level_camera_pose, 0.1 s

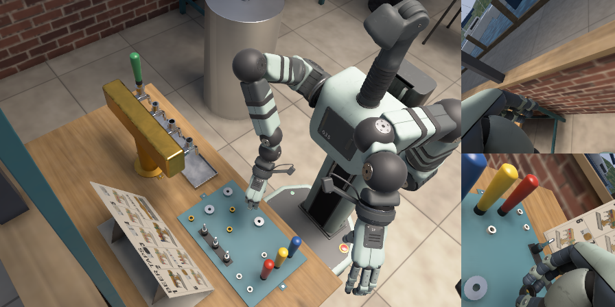R 157 1120 595, 0 100 0, -41 0 -91, 11, tips 13 25 104, 20 47 105, 5 50 105, -8 35 51. L 273 695 248, -1 100 0, 8 0 100, 81, tips 13 10 103, 18 -89 104, 3 -89 105, -11 -90 102. Base. Camera 1237, 5 81 58, 100 -7 0
R539780399500600500459500409011t500500500i500500500m500500500r500500500 L568674312499600500508500600081t500500500i500500500m500500500r500500500 B500500500

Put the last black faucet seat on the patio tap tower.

R531772406500600500449500414000t500505499i500497500m500497499
